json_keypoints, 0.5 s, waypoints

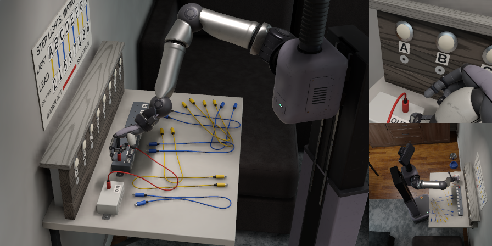R 581 -97 126, 30 57 -77, 90 -44 2, 16, tips 13 20 104, 13 59 105, 5 37 61, -9 34 54. Base. Camera 782 1289 1213, -23 -79 -57, -96 27 2
{"arm": {"points": [545.5, -165.8, 217.6, 564.8, -89.5, 125.3, 597.1, -105.2, 126.0], "thumb": [12.6, 19.6, 104.0], "index": [12.8, 59.4, 105.3], "middle": [5.0, 36.8, 60.8], "ring": [-8.7, 34.0, 54.5]}, "base": [0.0, 0.0, 0.000]}

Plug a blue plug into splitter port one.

{"arm": {"points": [545.4, -77.4, 278.7, 527.1, -63.5, 159.6, 562.0, -55.4, 160.6], "thumb": [12.3, 19.3, 104.0], "index": [12.8, 58.5, 105.3], "middle": [5.0, 36.5, 62.4], "ring": [-8.7, 34.1, 55.0]}, "base": [-0.2, 0.0, 0.000]}
